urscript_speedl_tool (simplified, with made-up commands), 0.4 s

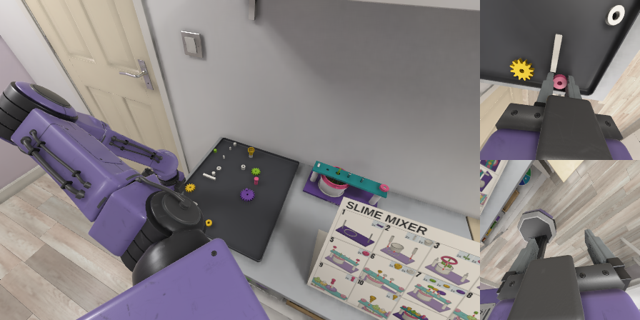R 452 407 -242, 0 100 0, 53 0 -85, 94. L -242 690 451, 0 100 1, -43 0 -90, 26. Base. Head 58 46. Camera 712, 0 72 69, 100 0 0

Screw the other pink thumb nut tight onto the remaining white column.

right: speedl(in_tool([0.000, 0.000, 0.000, 0.00, 0.00, 0.00]), a=5)
right: rq_move(0)
left: speedl(in_tool([0.129, -0.090, -0.083, 0.00, 0.00, -0.41]), a=5)
left: rq_move(216)
set_base([0.000, 0.000, 0.000])
set_head([0.00, 0.00])
